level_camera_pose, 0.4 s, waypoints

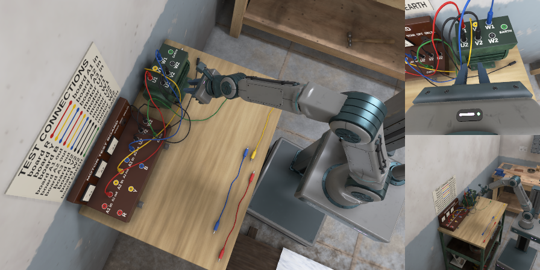R -27 992 460, -63 71 31, 44 -1 90, 23. Base. Camera 1171, 2 96 27, 100 -2 0
R493748365437571531544499590023 B500500500

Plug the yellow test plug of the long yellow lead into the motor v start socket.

R493749364437571532545499589023
